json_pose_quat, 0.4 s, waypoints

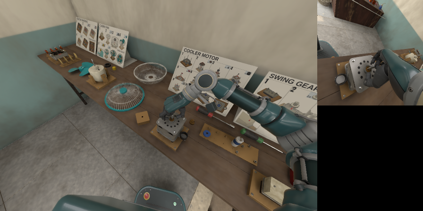R 418 11 135, -1 1 -100, -35 94 1, 20, tips 17 23 106, 17 72 107, 6 45 79, -10 40 65, -21 40 59. Base. Camera 130 13 560, 63 13 -76, 20 -98 0
{"arm": {"position": [0.418, 0.011, 0.135], "rotation": [0.003, 0.178, -0.984, -0.004], "gripper": 0.020, "thumb": [0.017, 0.023, 0.106], "index": [0.017, 0.072, 0.107], "middle": [0.006, 0.045, 0.079], "ring": [-0.010, 0.040, 0.065], "little": [-0.021, 0.040, 0.059]}, "base": [0.000, 0.000, 0.000]}

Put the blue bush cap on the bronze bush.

{"arm": {"position": [0.418, 0.011, 0.194], "rotation": [0.002, 0.178, -0.984, -0.005], "gripper": 0.021, "thumb": [0.017, 0.022, 0.106], "index": [0.017, 0.071, 0.107], "middle": [0.006, 0.044, 0.075], "ring": [-0.010, 0.040, 0.066]}}
